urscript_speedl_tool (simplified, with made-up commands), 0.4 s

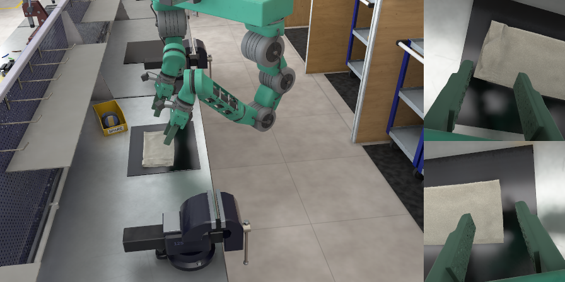R -256 820 1426, -39 92 -11, -26 0 97, 50. L -191 813 1223, -46 88 -5, -10 0 100, 50. Base. Camera 922, -2 56 83, 100 4 0

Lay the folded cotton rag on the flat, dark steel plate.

halt
